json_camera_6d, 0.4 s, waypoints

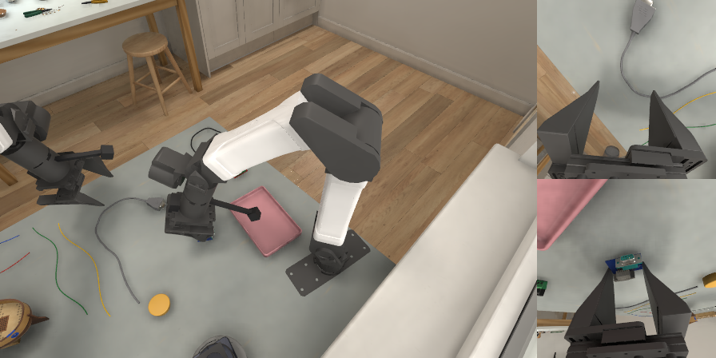R -155 122 702, -38 62 69, 15 78 -61, 44. L -390 23 697, 18 48 86, -1 87 -49, 75. Camera 639, 0 -62 -78
{"right": {"position": [-0.155, 0.122, 0.702], "rotation": [0.912, 0.136, 0.388, 0.146, 0.775, -0.615], "gripper": 0.044}, "left": {"position": [-0.390, 0.023, 0.697], "rotation": [0.984, -0.077, -0.162, -0.012, 0.872, -0.489], "gripper": 0.075}}

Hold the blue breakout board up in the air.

{"right": {"position": [-0.157, 0.121, 0.703], "rotation": [0.909, 0.144, 0.390, 0.141, 0.775, -0.615], "gripper": 0.034}, "left": {"position": [-0.390, 0.023, 0.697], "rotation": [0.984, -0.075, -0.162, -0.014, 0.873, -0.488], "gripper": 0.075}}
